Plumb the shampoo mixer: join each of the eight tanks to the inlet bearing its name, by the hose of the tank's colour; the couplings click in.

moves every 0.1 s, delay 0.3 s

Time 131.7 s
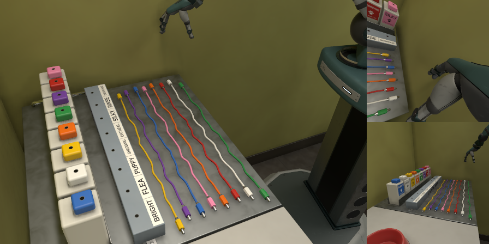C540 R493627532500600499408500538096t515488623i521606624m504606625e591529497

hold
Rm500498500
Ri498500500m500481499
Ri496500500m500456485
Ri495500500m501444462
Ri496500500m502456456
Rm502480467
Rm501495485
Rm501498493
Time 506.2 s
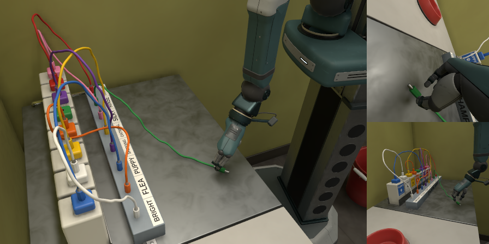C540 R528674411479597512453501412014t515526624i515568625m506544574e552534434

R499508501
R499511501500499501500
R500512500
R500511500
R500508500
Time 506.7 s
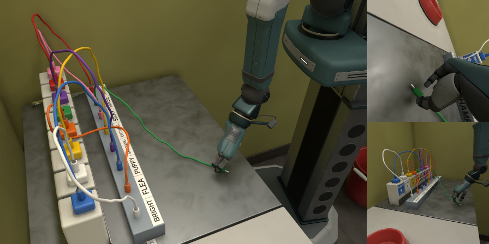C540 R528676411477597512453500412014t515526624i515568625m506544574e552536433

R500505501
Rt500503500i500497500
R500505500500500500500t501508498i501492498m500500497
Rt501513497i502486497
Ri502488497m500500497
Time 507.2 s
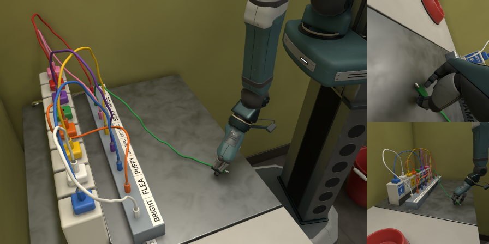C540 R528679411477597512454500411014t515527624i515568625m506544574e550539432

Rt502507499i501493499m500500497
R501503502500501499500t501502500i500497500m500500497
R500502502499506495500m500500497
R498500501497512491500t501504500i501495499m500500497
R498500502495515489500m500500497
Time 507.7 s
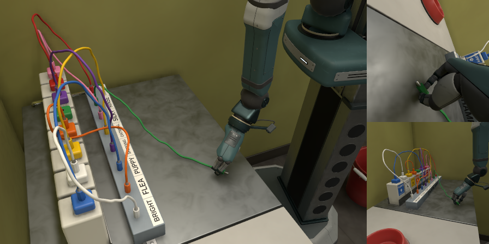C540 R528679410476597511454499411003t515534622i516560624m507544570e550540432

R498500502494516490500t501505499i501494499m500500497
R498500502493516491500t501506499m500500497
R497500502493517492500t501506498m500500497
R498500502492517492500t501505499m500501498
R498500502492516493500t501503499i500498499
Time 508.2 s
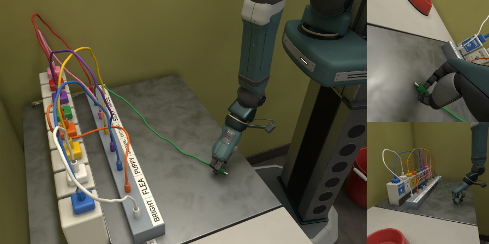C540 R528679411493600507436501424003t515534623i516560624m507544565e550538433

R499501503492516494500t501501500i500499500m500500502
R499501503491516494500m500499503
R499500502491514495500m500499504
R499500502493512496500t500503499i500497499
R499500501496507498500
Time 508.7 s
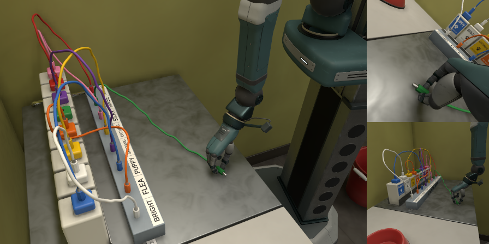C540 R527679411506600493416501445004t515533624i516560625m507545564e548539435

hold
R500500500500500500500
Rt501503500
hold
hold
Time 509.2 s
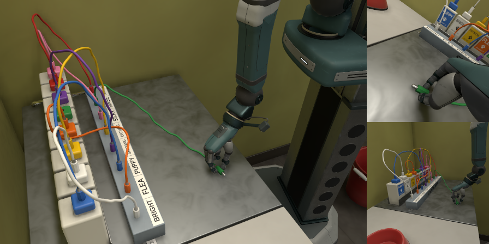C540 R527679411509598483410501457004t514533624i516560625m507544567e547540436

hold
hold
hold
R500494500t501505499i501495499m500500501
R500486501t501509498i501492498m499500500
R498477502500499501500t501511497i502489497m500501498
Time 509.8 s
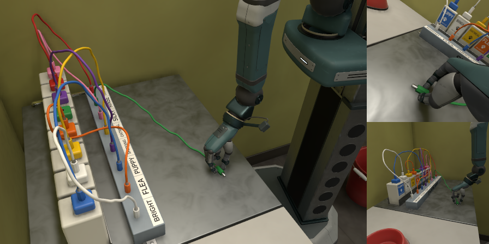C540 R527679411509598483410501457003t515534624i516560625m507544567e547540436

R495471503501498503500m500500497
R487467506502496507500t501511496i502488496m500500497
R479466510503494511500m500501497
R473470513505492514500
R471475514506491516500
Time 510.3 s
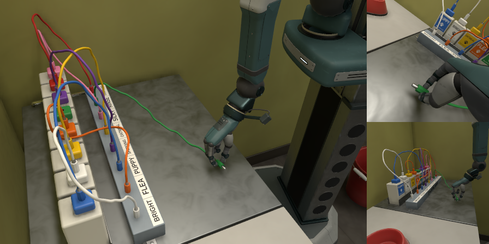C540 R526671412508598484410500456002t515535624i516560625m507544566e550532439

R470478514507492516500
R470479513507492516500
R471479513507493516500
R472480514508493516500
R472480514509493516500
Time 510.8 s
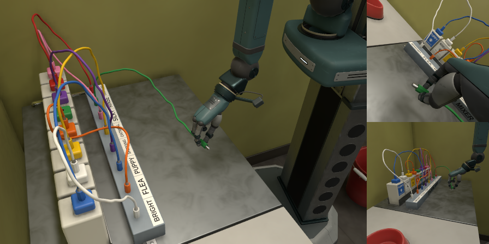C540 R513656418485599492419483444003t515535624i516559625m507545563e552522448

R472480513510493516500
R472481513510494516500
R472481513510495515500
R472482513510495515500t501512496i502488496
R473481513511495515500t501511497i501489497
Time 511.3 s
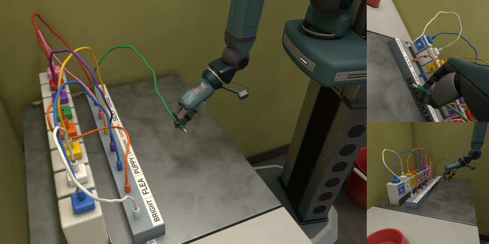C540 R497646424459591502434472431003t515535624i516559625m507545563e551518455

R474482513511496515500t501512496i502488496
R473482513512496515500t501511497i501489497
R473483513512497515500t501512496i502488495
R473483513512497515500t501511497i502489496
R472483512512498514500
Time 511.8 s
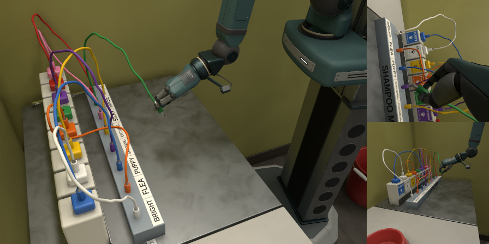C540 R482635431436575513448470420003t515535624i516559625m507545563e550517459

R470484510513498514500
R464487506513498514500
R457490503513498514500t501512496i501488496
R451493497512499512500t501511496i501489496
R448497492511498511500t502514495i502487495
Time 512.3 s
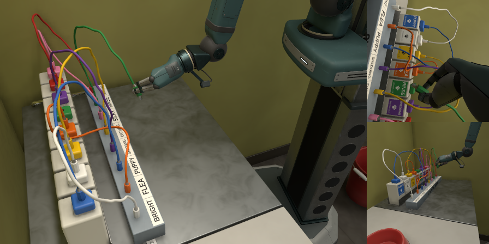C540 R467626437418552523460476412003t515535624i516559625m507545563e548518462

R447500487509498509500t502516494i503484494
R448503485508499508500t502519493i503482493
R450504484507499507500t502521492i503479492
R454506484506499506500t503523491i504477490
R460508486505499505500t503524490i505476489
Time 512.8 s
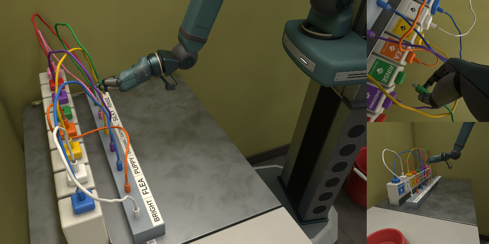C540 R442622435409529529466487407002t515535624i516559625m507545563e539529461

R469510488504499504500
R481513492502499503500
R491514495
R498510498t502521492i504479491
R500503499500500500500t501514495i502486495
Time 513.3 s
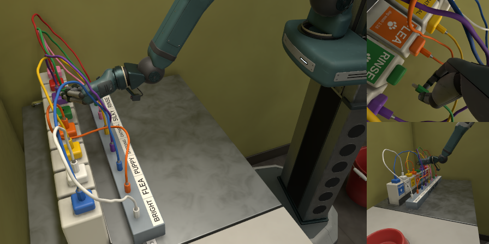C540 R419625428406516530468494405002t515535624i516559625m507545563e531546459

Rt501510497i502490497
hold
Ri502489496
hold
hold
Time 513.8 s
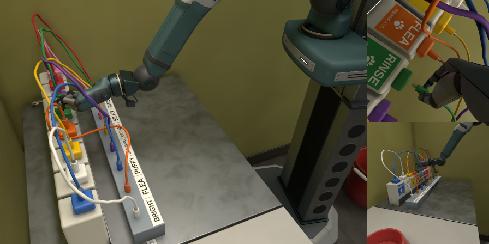C540 R417628427406514530469494405002t515535624i516559625m507545563e529551458

hold
hold
hold
R499504500
R498508499
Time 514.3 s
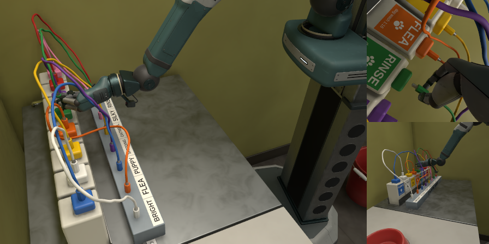C540 R417628427406514530469494405003t515535624i516559625m507545563e529551458

R498508499
R499506500
R500505500
R500504500
R500503500
Rt502512496i502488496
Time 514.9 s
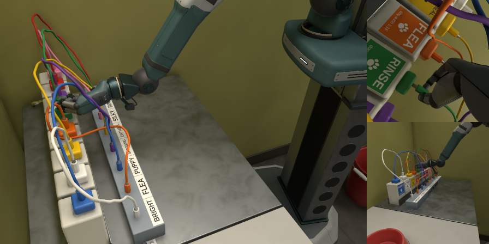C540 R417631427406514530469494405003t515535624i516559625m507545563e528554458

Rt502515495i502485495
Rt503517494i503483494
Rt504521492i504479491
R502501500500500504500t504523491i504477490
R503502500499500507500t504524490i504475489
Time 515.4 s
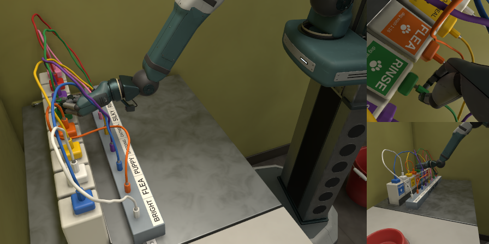C540 R417632427406514530469494405002t514535624i516559625m507545563e528555458

R502505500
R501506501500500502500
R500506501
R500507500
R500509500
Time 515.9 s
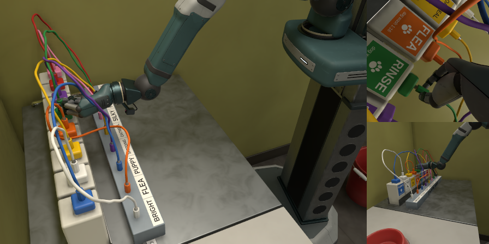C540 R417633427405509530469491405001t513536623i516559625m507545563e527557457

R500510501
R500510501t507522491
R500511501
hold
hold
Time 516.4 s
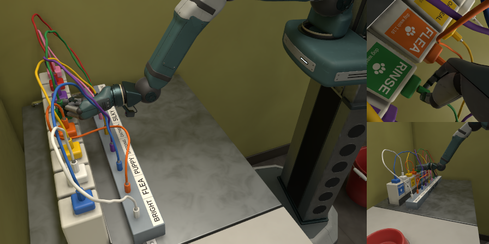C540 R417634427405507530470491405001t511537623i515560625m507545563e527559457

R500503501t511522491
R500498501
R500497501
hold
Rt508520492i504478490
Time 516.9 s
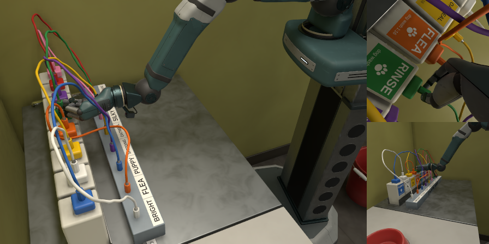C540 R417634427405507530470491405000t510537623i515560625m507545563e527560457

Rt507512496i503485495
Rt507509497i502489496
Rt506510497
Rt504508498i500492497
R500501499t501503499i500497499
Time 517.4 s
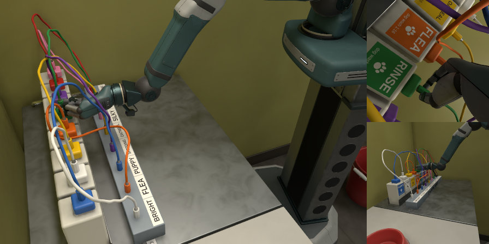C540 R417634427405508530469491405002t514536624i516559625m507545563e527558457

Rt499500500i501501500
Rt500498500i501503500
Rt500496500i500505500
hold
Ri500502500
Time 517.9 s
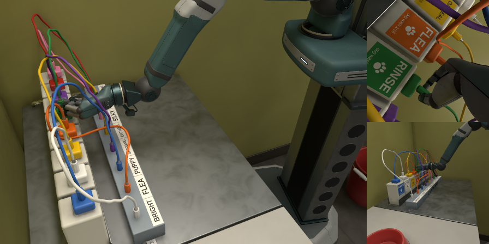C540 R417634427405508530469491405004t514534624i516560625m507545563e527558457

Rt501499500i500501500m500499505
R500499500499500499500t501499500i499500500m500499506
R499495501499500492500m500500506
R498490501498501485500m500500503
R497486501498501482500m500500502
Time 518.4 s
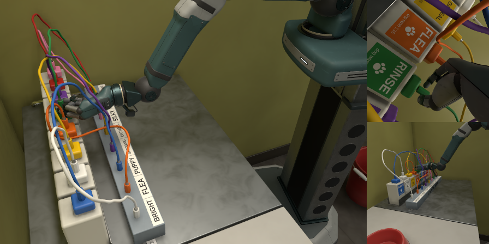C540 R417634427405508530470491405010t514530624i516564625m507545563e527559457

R497487501498502481500m500500502
R497488501497503480500
R497488501497503481500m499500502
R499492500499502488500m499500502
hold
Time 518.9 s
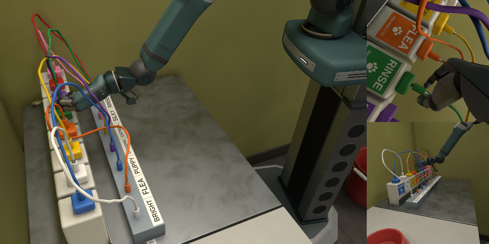C540 R416630427410530531466496406010t514529624i515565625m507544570e530548459

R500500499500500499500m500500502
hold
Rt501504500i500495500m500499502
R500500501
R500500501499501499500i500495500
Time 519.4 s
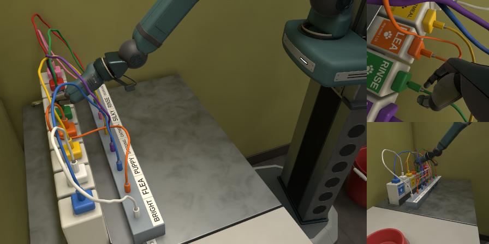C540 R416628427418547533463500407010t514529624i515565625m506544572e532543460

Rt500503500i500495500
Rt500503500i501495500
Ri501495500
Rt500503501i501495500
Rt500503501i501495500
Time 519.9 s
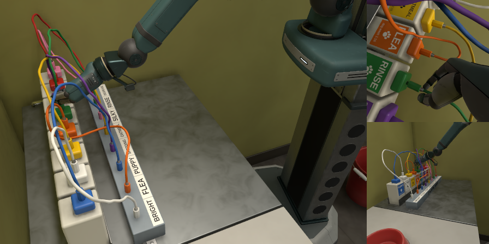C540 R416628427418548533463500407003t515533624i516559626m506543574e532542460

Rt500504500i501494499
R500501500t500506499i500499499
R499502500t500507499
R499504500t500503499i500496499
R500505500t501511496i502486495m500500499
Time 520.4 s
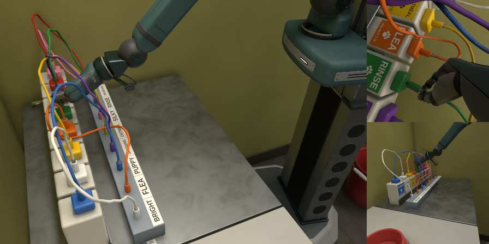C540 R416627427418548533463500407000t515536625i517554626m506543574e532542460

Rt503519492i504476491m500500497
R500503500500500500500t505527488i506470486
Rm500500497
Rt504525489m500500497
R500504501m500500497
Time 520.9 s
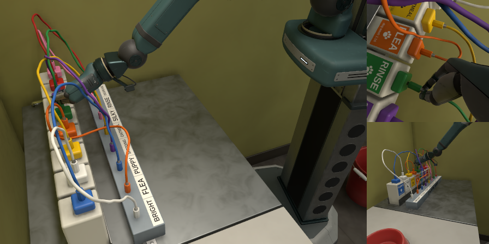C540 R416628427418547532463499407000t514539624i516554626m506543573e531543460

Rm500500497
Rm500500497
Rm500500497
Rm500500497
Rm500500497
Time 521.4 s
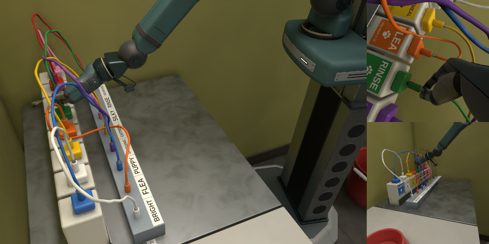C540 R416628427418547532463499407000t514540624i516553626m506543568e531543460

Rm500501498
Rm500501498
R500506500
R500508500m500501499
R500510501
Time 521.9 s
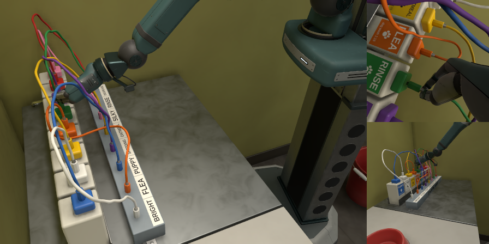C540 R416628427418547532463499407000t514540624i516553626m506544564e531543460

R500512501
R500516501
R501519500
R501522501
R501521501
